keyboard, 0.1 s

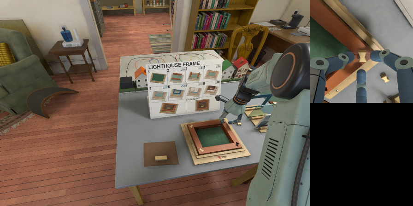R 395 602 452, -4 100 1, 91 3 41, 33, tips 0 -22 147, 23 13 147, -21 12 147. Base. Camera 659, 0 72 69, 100 0 0

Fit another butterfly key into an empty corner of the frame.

> a1 w1 q4 x9 thumb 0 4 0 middle 1 -2 0
